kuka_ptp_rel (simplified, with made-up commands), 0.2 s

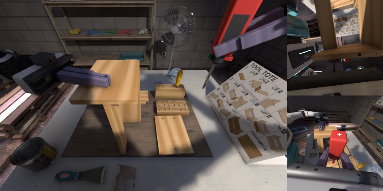R joints 112 73 -74 109 -46 71 -25, 419 -176 438, 28 77 -57, 94 -34 0, 42. L joints 70 68 -64 109 -14 62 -76, 374 97 372, -17 -98 -7, 98 -17 0, 3. Torso joints 313. Base. Head 0 43. Camera 153 0 527, 73 0 -68, 0 -100 0

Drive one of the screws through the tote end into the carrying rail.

R: GRIP(31.5)
L: PTP_REL {A1 0.01, A2 -0.05, A3 -0.02, A4 -0.02, A5 -0.01, A6 0.03, A7 0.03}
L: GRIP(21.6)
